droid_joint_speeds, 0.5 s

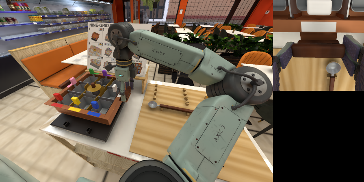R joints 33 114 -62 114 -55 103 -6, 534 198 1042, -1 0 -100, 99 12 -1, 82. Torso joints 605. Base. Camera 235 31 1343, 71 27 -65, 36 -93 0

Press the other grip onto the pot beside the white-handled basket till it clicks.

[0.01, -0.03, -0.04, 0.05, -0.04, -0.04, 0.01, 0.39, 0.000, 0.000, 0.000, 0.000]
